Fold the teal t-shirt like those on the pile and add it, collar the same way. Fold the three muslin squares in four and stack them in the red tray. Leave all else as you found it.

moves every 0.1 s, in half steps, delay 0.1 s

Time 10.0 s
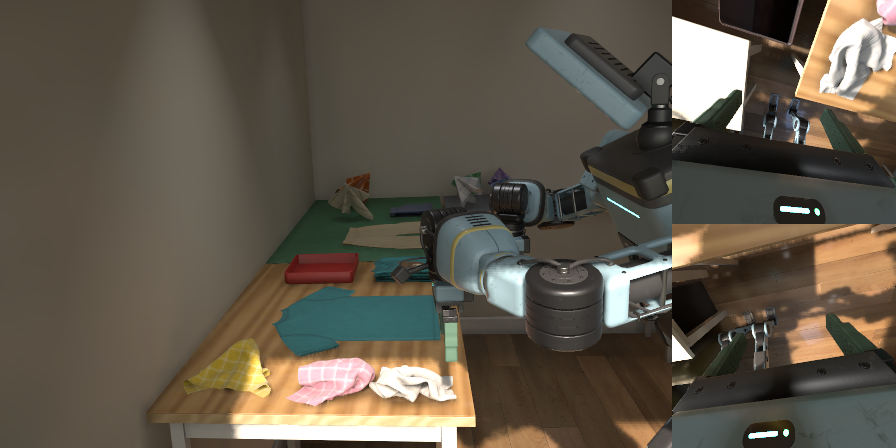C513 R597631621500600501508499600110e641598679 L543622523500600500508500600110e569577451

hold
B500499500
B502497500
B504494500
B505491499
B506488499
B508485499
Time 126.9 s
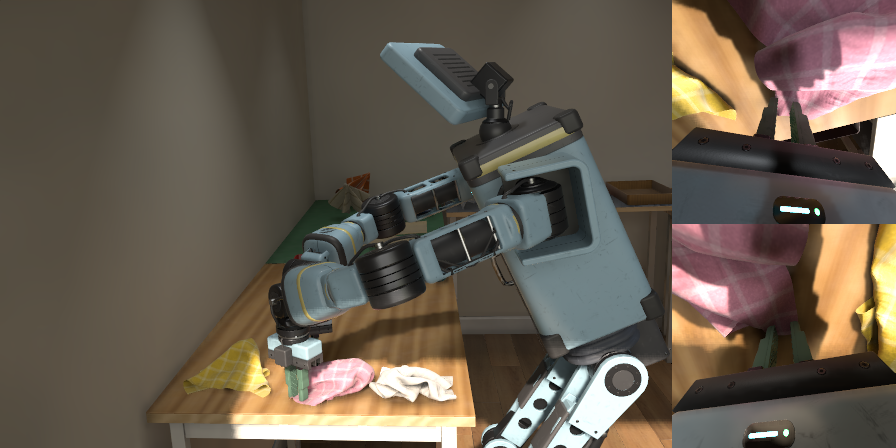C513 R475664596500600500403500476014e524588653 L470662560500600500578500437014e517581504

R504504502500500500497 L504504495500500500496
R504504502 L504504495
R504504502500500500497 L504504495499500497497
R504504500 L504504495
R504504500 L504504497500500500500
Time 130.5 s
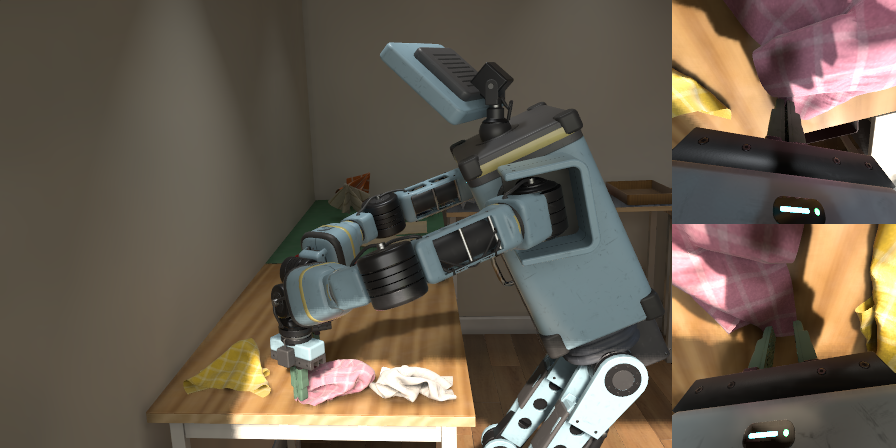C513 R476663596504600500403503476027e525589651 L471662559500600500578500437002e518581503

R500508500
hold
hold
R503506499
R504506500500500500497
R506506501
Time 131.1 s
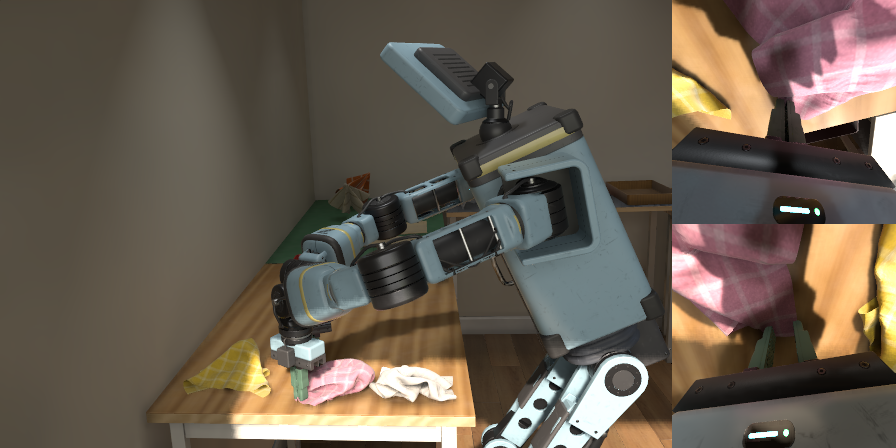C513 R476663596503600500403503476027e525589651 L471662559500600500578500437002e518581503

R505506503501500498492
R505506503
R505506503
hold
hold
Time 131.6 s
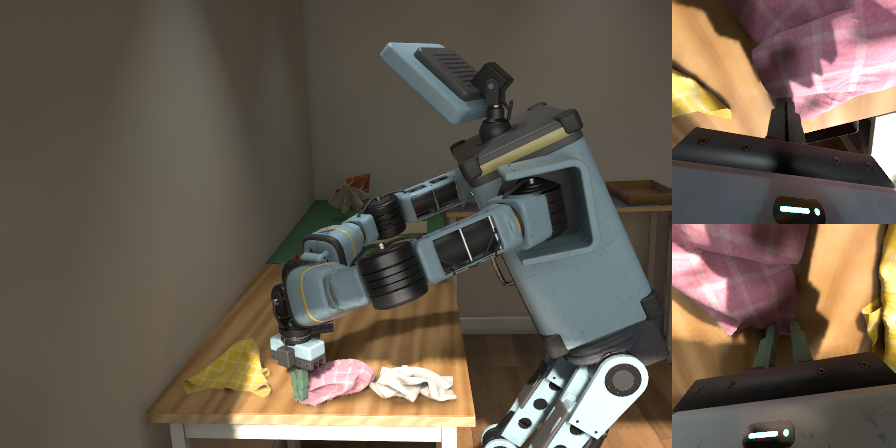C513 R477664596503600500403503476019e524589652 L471662559500600500578500437002e518581503

R502506501500500500496
hold
R502506501501500498500
hold
hold
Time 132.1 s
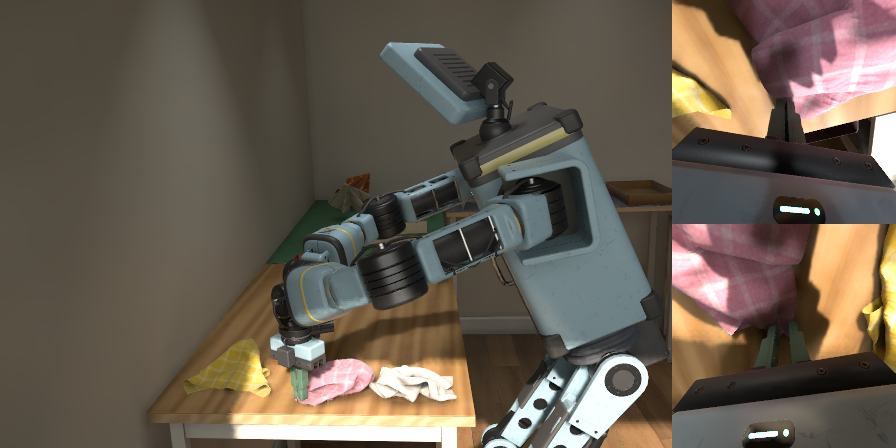C513 R477664596503600500403503476015e524589652 L471662559500600500578500437002e518581503

R504506502500500500496
R505506503500500500492
R505506503
R505506503501500498503
hold
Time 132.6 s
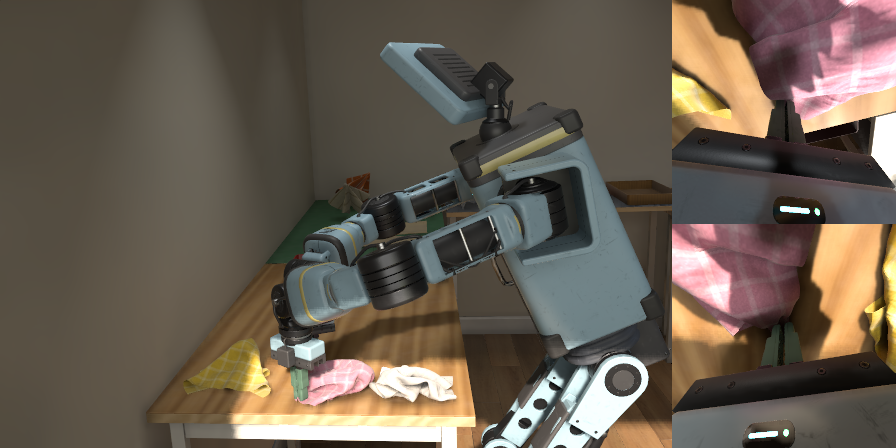C513 R478664596502600500403502476005e524589654 L471662559500600500578500437002e518581503

hold
R502506501500500500495
hold
R504506502
hold
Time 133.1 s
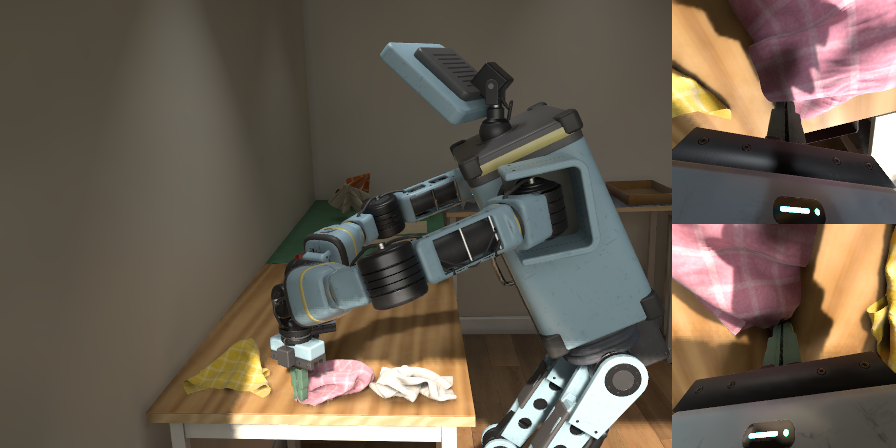C513 R478664597503600500403503476002e524589654 L471662559500600500578500437002e518581503

hold
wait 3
R503488504501502498500 L504488497500496500500
R505470504500504500500 L508470497500492500500e503480488
R503446508499508502500 L510446498500488500500e506470483
R507430512499510502500e485456537 L512432499501484498500e506466483
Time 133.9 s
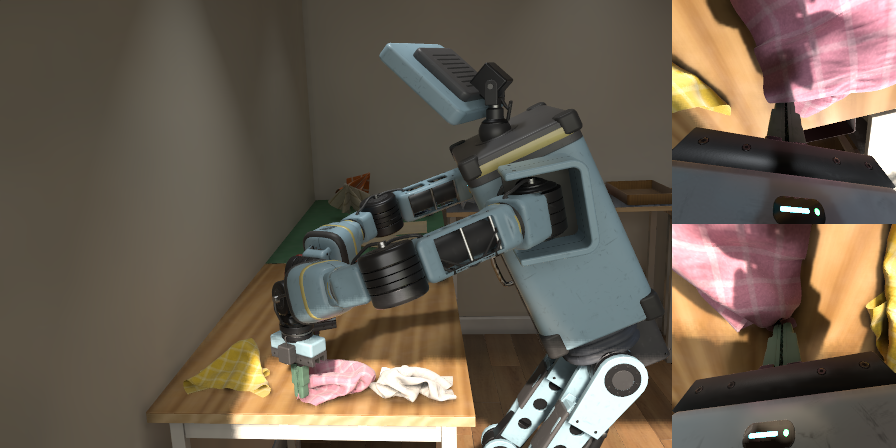C513 R479659597502600500403502478001e522586658 L472658559500600500580500440002e518577501

R507426517499510502500 L511428501501482498500e505464485
R507428519499510502500 L509428500500482500500
R506430520500510500500 L507430499500482500500
R505430522500510500500 L504430500500484500500
R507432528500510500500 L505432503499484497500
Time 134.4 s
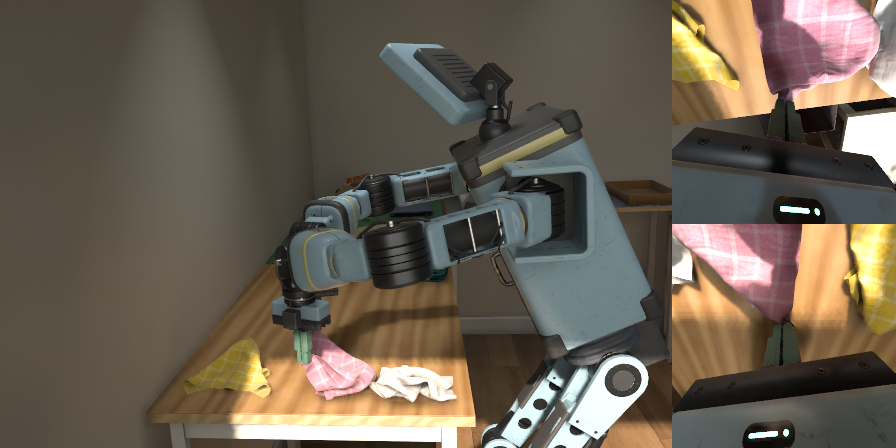C513 R480639602500600499401500487001e520575669 L475638559499600500589501454002e520569497

R507432532500510500500e497458539 L504432506498486499500
R507432537500510500500 L503432512500486500500
R508432539500510500500 L504434515500486500500e497466507
R506436543501512498500 L503436517500486500500
R504440546501512498500 L502438519500484500500
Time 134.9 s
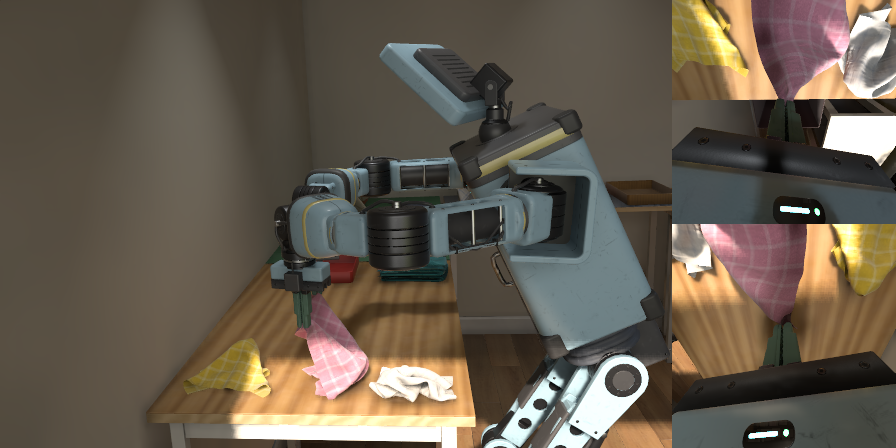C513 R482620612500600499400500497001e520564681 L476619561500600500594500467002e520560498

R506444547500510500500 L501444521501484498500
R505448549500510500500 L502450523500486500500
R502452552500508500500 L500452529500490500500
R499454557501506498500 L496454536500492500500
R495454562501504498500e515476543 L492454545500492500500
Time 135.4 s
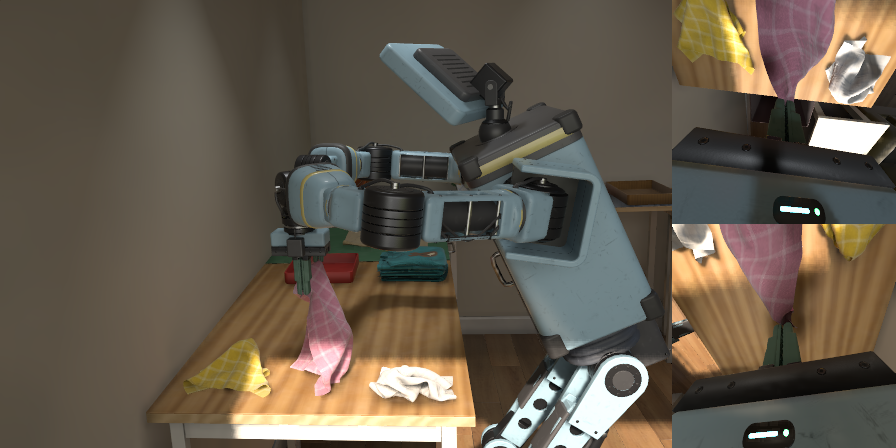C513 R483606625499600500400499506001e523558693 L476605568500600500598500479002e517554503

R491458565500504500500e517476544 L490456553500492500500
R490460568500504500500e519478544 L487460560500494500500
R488466572500504500500e520484543 L487466565500494500500e477472562
R486474571500504500500e521488543 L486476566500494500500
R486484571500504500500 L484482566500494500500
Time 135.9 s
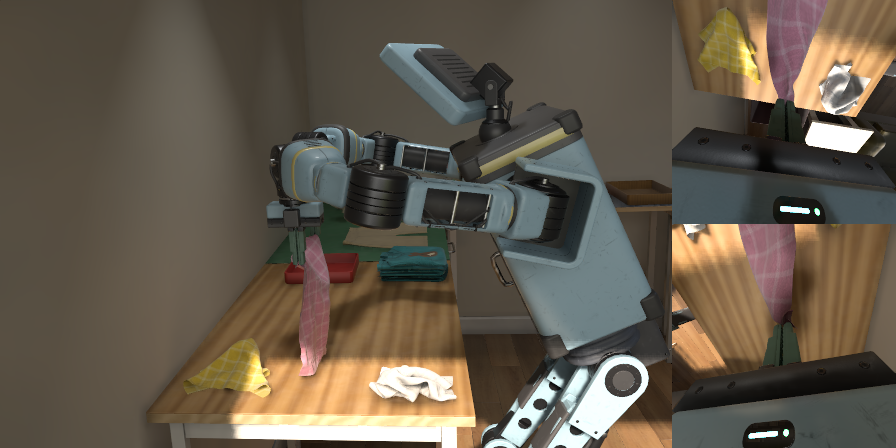C513 R481595644500600500401500510001e529553705 L474594584500600500599500485002e512548519

R486494571 L487494565500496500500
R486494571500502500500 L487496565
R488498572 L488500567
R488500572 L487500569
R487500574 L486498571e493496574
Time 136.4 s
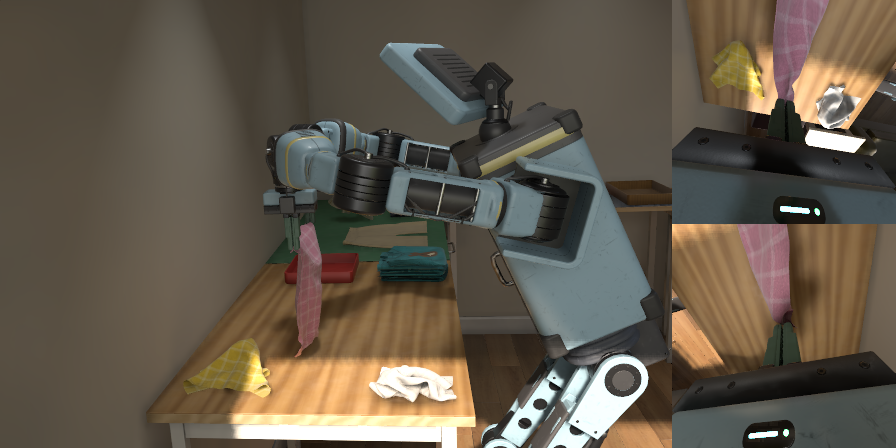C513 R477593663500600499401500512001e534554715 L470592602500600500599500487002e508547537

R486500575e521498530 L485498573e498494579
R486500571502500501500 L485500568e501498578
R486498562 L488500563e504502571
R491506547 L491504547e505504555
R494498531 L493498532
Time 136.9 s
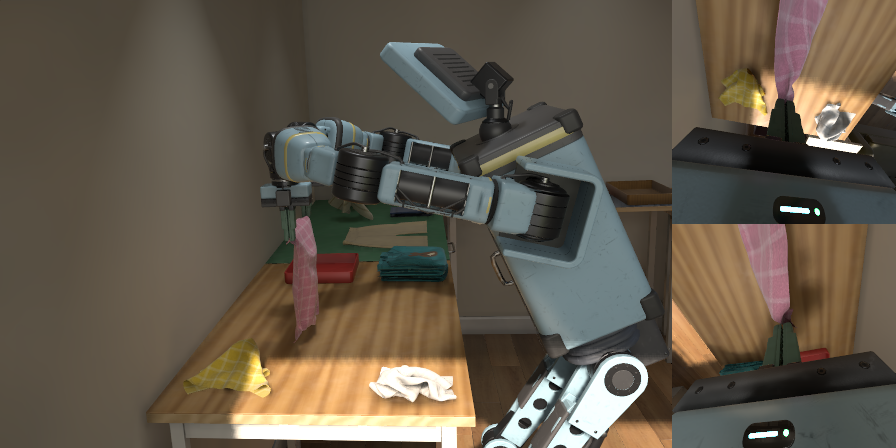C513 R474594682500600500401500512001e539555722 L467592620500600500599499487002e508547557

R498496514 L497498516
hold
hold
hold
hold
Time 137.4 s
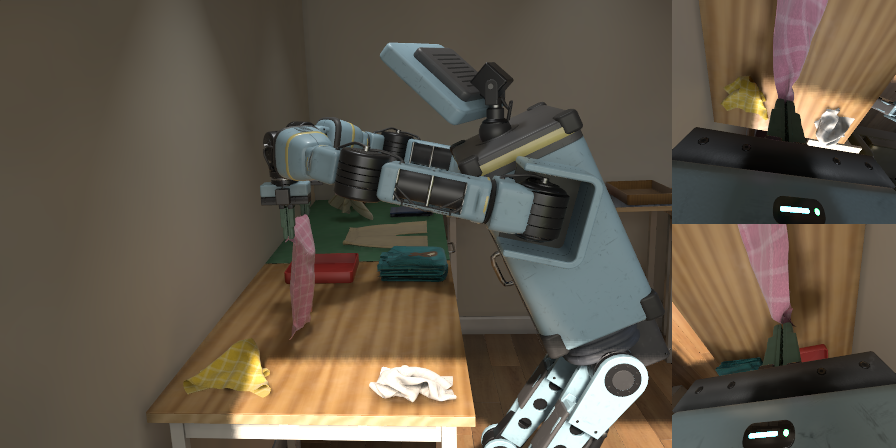C513 R473593685500600500401500512001e539554722 L466592623500600500599500487002e509547559

hold
hold
hold
hold
hold
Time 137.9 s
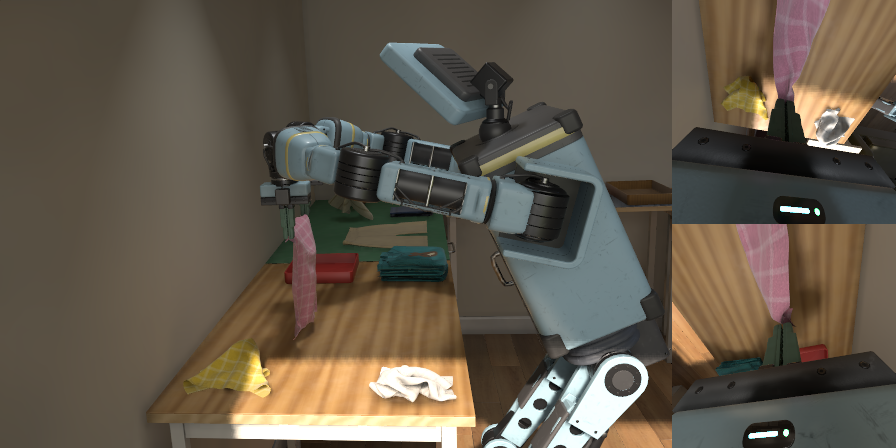C513 R473593685500600500401500512001e539554722 L466592623500600500599500487002e509547559

hold
hold
hold
hold
hold
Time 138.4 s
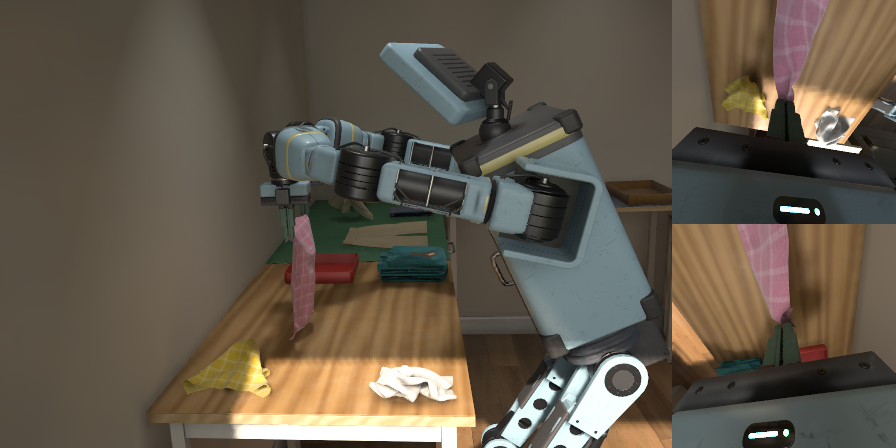C513 R473593685500600500401500512001e539554722 L466592623500600500599500487002e509547559

hold
hold
hold
hold
hold
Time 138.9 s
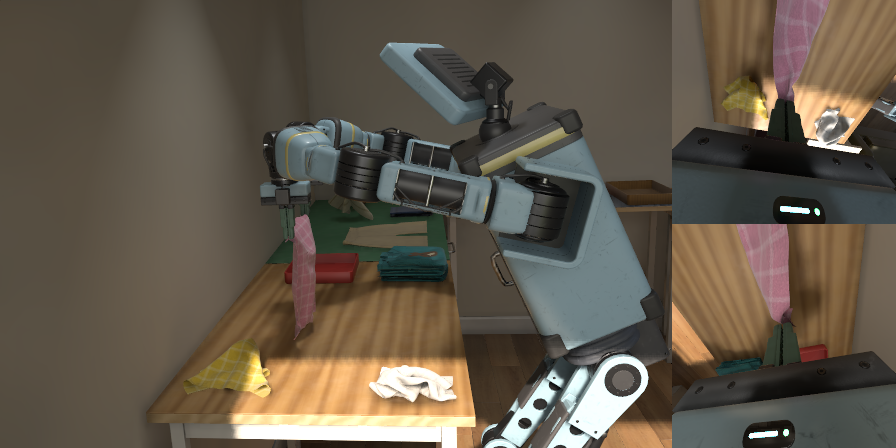C513 R473593685500600500401500512001e539554722 L466592623500600500599500487002e509547559

hold
hold
hold
R503512504 L502512496
R509526504 L508524493
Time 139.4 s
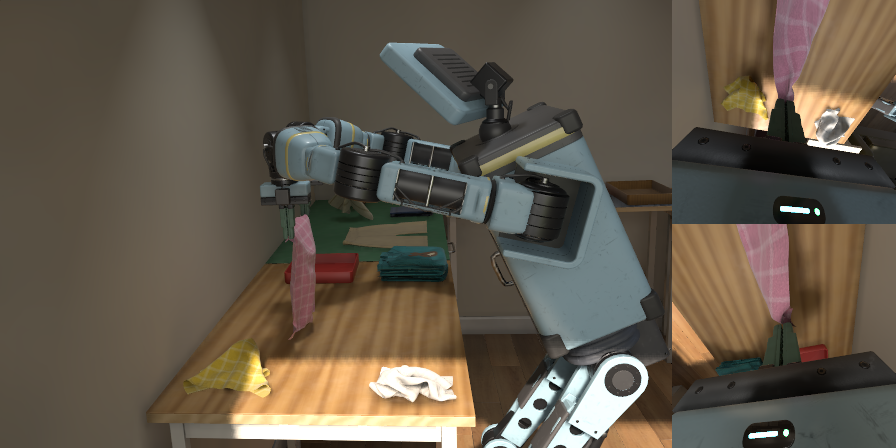C513 R474593685500600500401500512001e539555723 L466592623500600500599500487002e509548559

R518538504 L517538493
R526544501 L525544494
R535544497 L534544494
R540542495 L540540495
R542540496 L545540495e496512471
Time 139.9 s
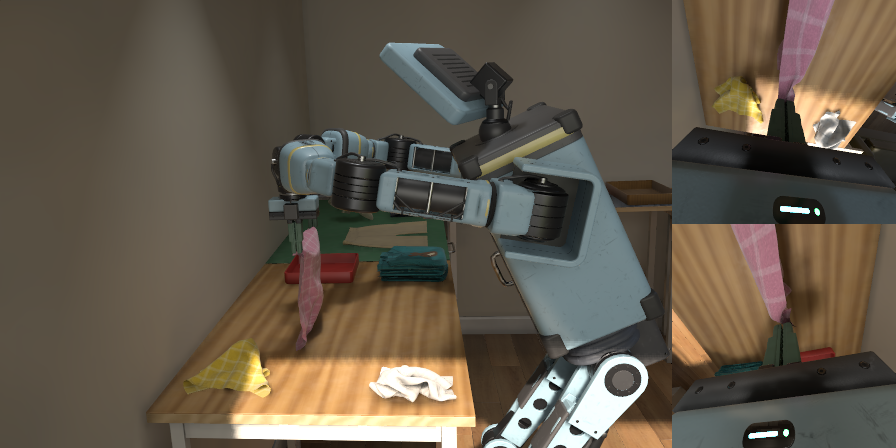C513 R480604685500600500401500512001e544561729 L473603621500600500599500487002e507553551

R542540496e526512525 L545540495e497510474
R545540495 L545538495e497512479
R545538495 L545538495e497514483
R544538496 L545538495
R544538496 L545538495
